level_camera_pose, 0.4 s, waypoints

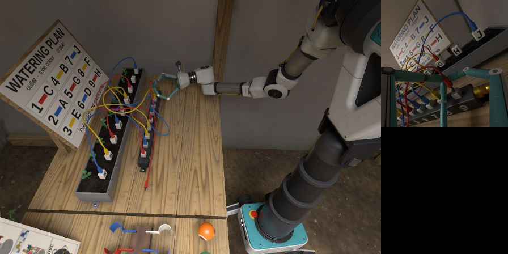R -201 703 862, -97 12 -22, 4 94 33, 9, tips 0 -10 165, 12 8 168, -8 3 166. Base. Camera 786, 0 76 66, 100 -1 0
R450676465403512478504594533009t500500500i500500500m500500500 B500500500

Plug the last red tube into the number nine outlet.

R449678465403511478503594533000t500502499i493494496m504500498
